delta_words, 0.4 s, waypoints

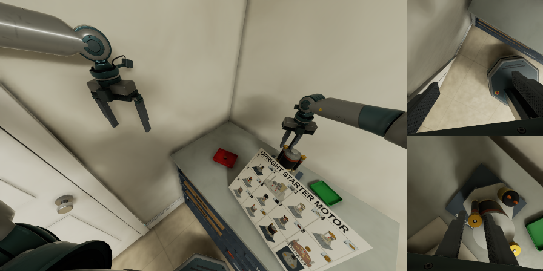R 448 542 502, 0 100 0, 95 0 -32, 33. L -274 318 399, 0 100 0, 98 0 -21, 128. Base. Camera 1608, 0 68 73, 100 0 0

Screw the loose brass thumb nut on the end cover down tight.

R right 1 cw 7 close 33 B500500500
